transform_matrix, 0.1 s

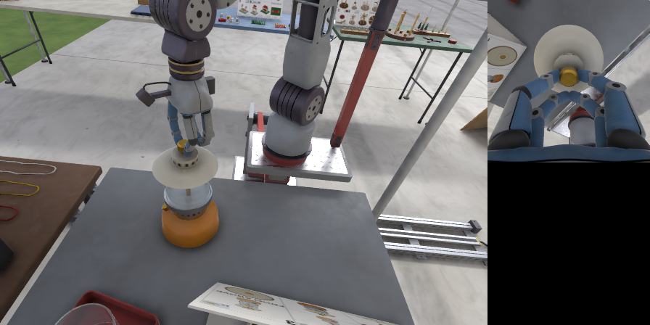R 602 -256 276, 0 0 -100, -78 -63 0, 22, tips 19 -18 147, 18 19 146, -18 6 142, -18 -5 142. Base. Camera 1047 -144 623, -75 0 -66, -6 99 8
matrix: 0.626 -0.780 0.003 0.602 -0.780 -0.626 0.001 -0.256 0.001 -0.002 -1.000 0.276; gripper: 0.022; thumb: 0.019 -0.018 0.147; index: 0.018 0.019 0.146; middle: -0.018 0.006 0.142; ring: -0.018 -0.005 0.142
base: 0.000 0.000 0.000

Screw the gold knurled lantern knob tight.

matrix: 0.144 -0.990 0.000 0.610 -0.990 -0.144 0.007 -0.252 -0.007 -0.001 -1.000 0.276; gripper: 0.007; thumb: 0.019 0.000 0.139; index: 0.018 -0.004 0.136; middle: -0.018 -0.004 0.137; ring: -0.018 0.005 0.136
